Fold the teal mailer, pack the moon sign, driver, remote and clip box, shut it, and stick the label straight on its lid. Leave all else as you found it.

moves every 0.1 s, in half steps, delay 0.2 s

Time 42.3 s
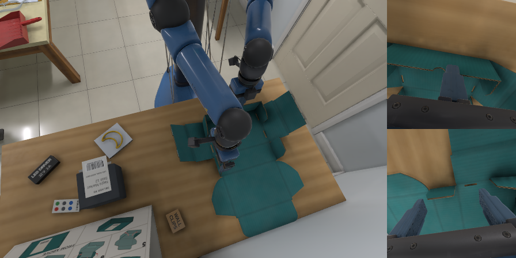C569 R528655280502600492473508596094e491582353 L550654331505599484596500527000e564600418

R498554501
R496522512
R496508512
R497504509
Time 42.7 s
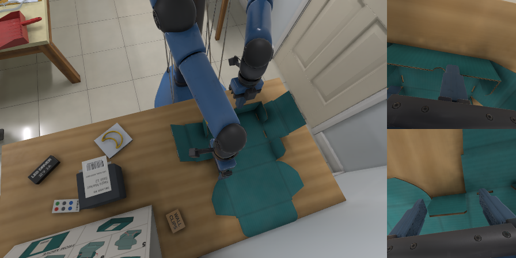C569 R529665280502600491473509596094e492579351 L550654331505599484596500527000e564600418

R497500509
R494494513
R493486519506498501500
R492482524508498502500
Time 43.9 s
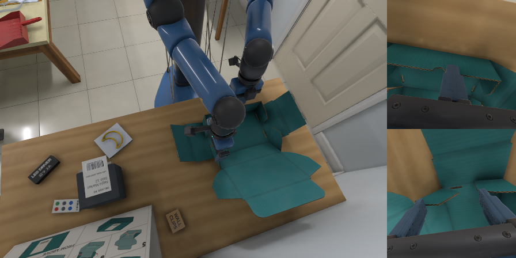C569 R525653293501600496473504596094e486590364 L550654331505599484596500527000e564600418

R490522536508500502500
R491524530
R493524522
R496524512
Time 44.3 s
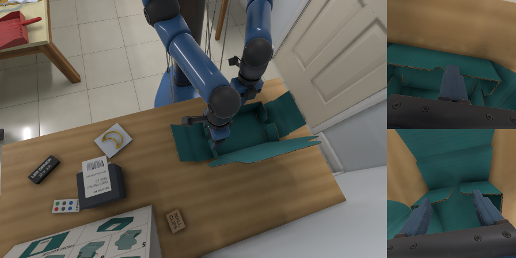C569 R522654302501600497473503596073e482594371 L550654331505599484596500527000e564600418

R498526504
R499530498
R499532498
hold
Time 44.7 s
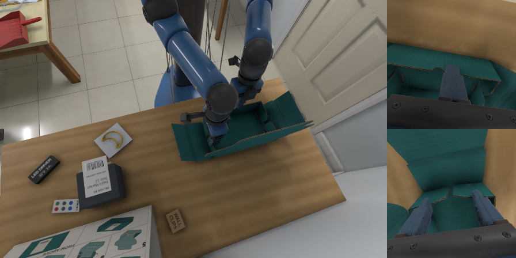C569 R522655304501600498473503596072e482594373 L550654331505599484596500527000e564600418

hold
hold
L517488493502500503510
L537452490503500508514
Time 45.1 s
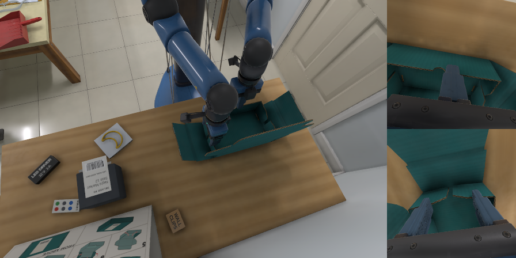C569 R522655304501600498473502596072e482594373 L550654331505599483596500527000e564600418

L564438481499500513500
L584452478497500517525
L593462476496500519500
L594466475496500519510
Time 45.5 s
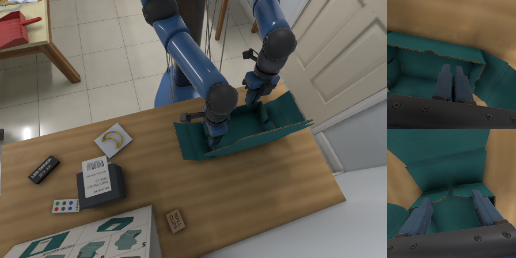C569 R522655304501600498473502596072e482595373 L563643329496598482596509527024e567600417

L598474477495500518500
L599484479495500518505
L600492481495500521500
L600502484495498521505
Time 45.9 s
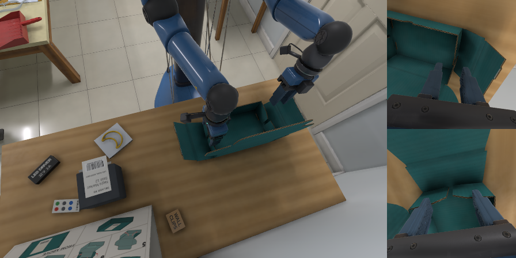C569 R522655304501600498473502596072e482594373 L584636326481596478593524526039e574599413

L598516485492498520500
L590532488490498521500
L566562494490498521500
L538580496491496518500
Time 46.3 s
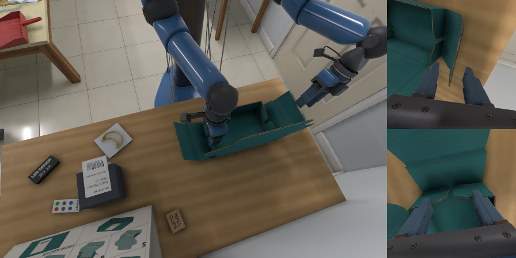C569 R522655304501600498473502596072e482594373 L603638324468590472589539525044e581597409

L496560491491496511500
L460524483493496504500
L443508480494496502500
L441506477494496502500
